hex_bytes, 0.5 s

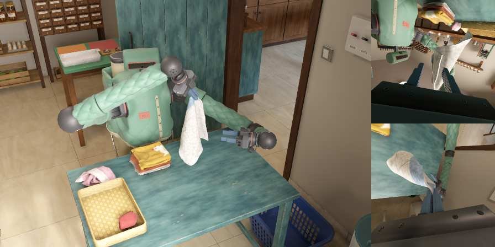R 38 790 1469, 49 82 29, 45 -52 72, 3. L 182 1029 1502, -97 2 24, -24 0 -97, 46. Base. Camera 1282, 0 54 84, 100 1 0

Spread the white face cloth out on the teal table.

8068017FE800800800FA47F48057F28008008009B27FF7FD7FA
